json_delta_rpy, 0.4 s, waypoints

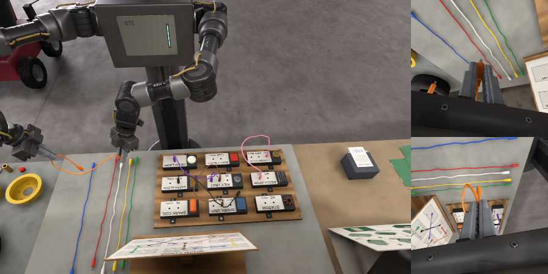R 546 -338 303, -7 37 -93, -98 -18 0, 2. L 512 -124 216, 30 -30 -90, 70 71 0, 11. Base. Camera 1060 174 1032, -61 3 -79, 5 100 0

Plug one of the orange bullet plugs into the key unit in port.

{"right": {"position": {"x": -13.7, "y": 26.5, "z": -0.1}, "rotation": {"roll": -4.7, "pitch": -7.1, "yaw": 22.1}, "grip": 0.00}, "left": {"position": {"x": -0.5, "y": 0.1, "z": -106.5}, "rotation": {"roll": 0.0, "pitch": -0.1, "yaw": 0.0}, "grip": 0.00}}
